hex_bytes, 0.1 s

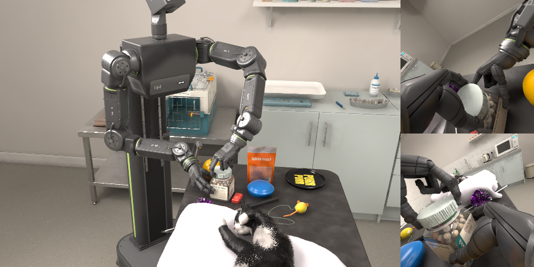R 51 742 1239, 86 42 -28, -31 -1 -95, 70, tips 13 -1 105, 20 82 106, 5 80 105, -9 36 47, -19 35 43. L 73 681 1229, -5 100 2, 86 3 51, 59, tips 12 -1 104, 20 -72 106, 5 -72 106, -8 -36 47, -19 -35 43. Camera 783, 0 40 92, 100 1 0

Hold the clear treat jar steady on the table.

80080080080080080052080080080080080080080080080080080080080080080080381080F7EC80C9D2761800800800800800800800800800800800800800800800
